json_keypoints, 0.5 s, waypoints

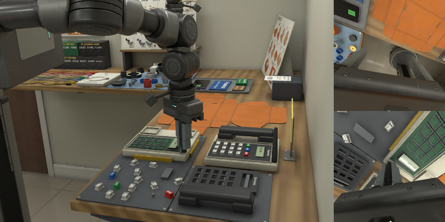R 580 -154 853, 0 0 -100, -68 73 0, 13. L 495 396 1029, 0 0 -100, 0 -100 0, 110. Base. Camera 691 -1047 1240, -16 94 -31, 99 15 -5
{"right": {"points": [579.4, -154.0, 972.8, 590.9, -165.9, 852.8, 568.6, -142.1, 852.7]}, "left": {"points": [494.7, 395.9, 1149.2, 494.7, 330.9, 1029.2, 494.7, 460.9, 1029.2]}, "base": [0.0, 0.0, 0.000]}

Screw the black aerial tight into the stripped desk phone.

{"right": {"points": [579.4, -153.9, 972.5, 578.2, -168.5, 852.5, 580.9, -139.8, 852.5]}, "left": {"points": [494.4, 395.8, 1149.1, 494.4, 330.8, 1029.1, 494.4, 460.8, 1029.1]}}
